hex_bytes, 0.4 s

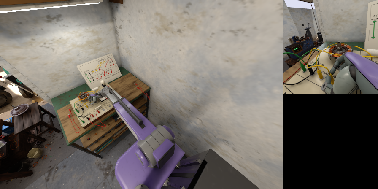R -490 746 518, -46 67 -58, -78 0 62, 0, tips 23 35 105, 20 56 103, 7 32 70, -8 29 64, -17 31 55. Base. Head -42 50. Camera 1673, 0 76 65, 100 0 0

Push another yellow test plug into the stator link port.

800800800800800800F217DB7C67F37E687781880181A86C8018008337F6800861800800800800800
